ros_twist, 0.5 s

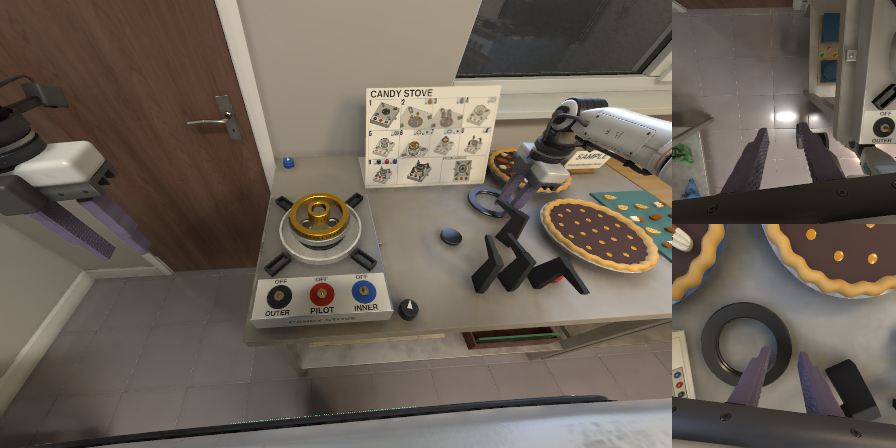R 567 -517 40, 0 0 -100, -99 16 0, 40. L 377 320 198, 0 0 -100, 12 -99 0, 44. Base. Camera 147 -5 494, 65 -5 -76, -7 -100 0

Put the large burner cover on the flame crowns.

right_twist: {linear: {x: 0.001, y: 0.001, z: -0.044}, angular: {x: 0.00, y: 0.00, z: 0.00}}
right_gripper: {position: 0.000}
left_twist: {linear: {x: 0.000, y: 0.000, z: 0.000}, angular: {x: 0.00, y: 0.00, z: 0.00}}
left_gripper: {position: 0.044}
cmd_vel: {linear: {x: 0.000, y: 0.000}, angular: {z: 0.000}}
